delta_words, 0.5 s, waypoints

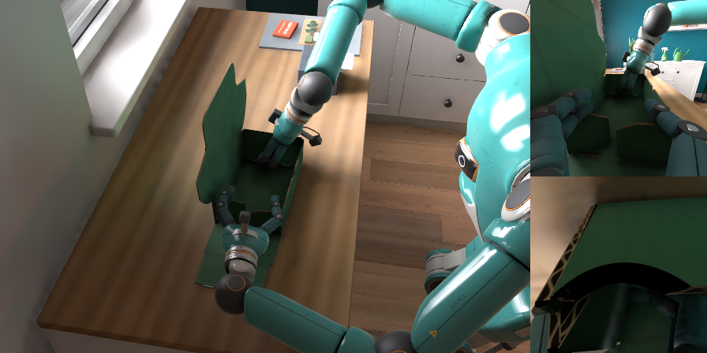R -8 934 1004, -45 89 9, -24 -2 -97, 27, tips 0 -22 128, 12 25 129, -12 20 129. L -37 868 804, 11 2 99, 99 9 -11, 74, tips 0 46 146, 12 -45 146, -12 -44 147. Base. Camera 951, -1 71 71, 100 1 0

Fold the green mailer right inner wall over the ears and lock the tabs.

R left 2 down 6 away 2 tipaway 1 close 20t500508499i500495499m500493499 L left 1 down 17 tipaway 0 open 1t500501499i500500500m500498500 B500500500
